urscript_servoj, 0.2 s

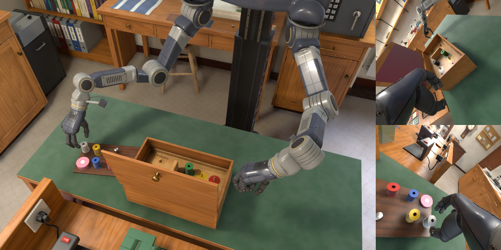R joints 29 52 7 50 13 -70 -32, 633 -479 75, 0 0 -100, 100 -8 0, 42, tips 15 19 124, 24 75 126, 7 75 126, -10 40 66, -21 39 59. L joints 24 74 -41 40 76 -90 -85, 656 204 187, 20 1 -98, -5 100 0, 30, tips 15 -24 124, 24 -70 126, 6 -69 125, -10 -40 66, -22 -39 60. Torso joints 582. Base. Camera 1179 239 1040, -61 -28 -75, -40 92 -2
servoj([0.5084, 0.9137, 0.1307, 0.8681, 0.2283, -1.2153, -0.5608]) # right
rq_move(145) # right
set_thumb([0.015, 0.019, 0.124]) # right
set_index([0.024, 0.075, 0.126]) # right
set_middle([0.007, 0.075, 0.126]) # right
set_ring([-0.010, 0.040, 0.066]) # right
set_little([-0.021, 0.039, 0.059]) # right
servoj([0.4207, 1.2856, -0.7095, 0.7060, 1.3272, -1.5673, -1.4774]) # left
rq_move(175) # left
set_thumb([0.015, -0.024, 0.124]) # left
set_index([0.024, -0.070, 0.126]) # left
set_middle([0.006, -0.069, 0.125]) # left
set_ring([-0.010, -0.040, 0.066]) # left
set_little([-0.022, -0.039, 0.060]) # left
set_torso([0.582])
set_base([0.000, 0.000, 0.0000])

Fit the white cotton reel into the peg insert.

servoj([0.5073, 0.8976, 0.1324, 0.8522, 0.2322, -1.1853, -0.5707]) # right
rq_move(143) # right
set_thumb([0.015, 0.018, 0.124]) # right
set_middle([0.007, 0.075, 0.125]) # right
set_little([-0.021, -0.039, 0.060]) # left
set_base([0.000, 0.000, -0.0002])
